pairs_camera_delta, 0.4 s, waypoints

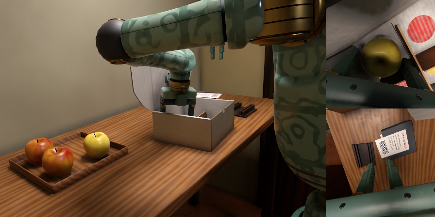R 221 -215 1031, 5 96 29, -84 -12 53, 25. L 45 48 860, -6 93 35, 98 -2 22, 84. Base. Camera 352, -6 -96 -29

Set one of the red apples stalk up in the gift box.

R: position x=+0 y=+0 z=+0 | L: position x=-3 y=-77 z=-45 rotation rx=-0.1 ry=+0.2 rz=-0.7 grip=+8 | base forward=+0 left=+0 turn_left=+0.0
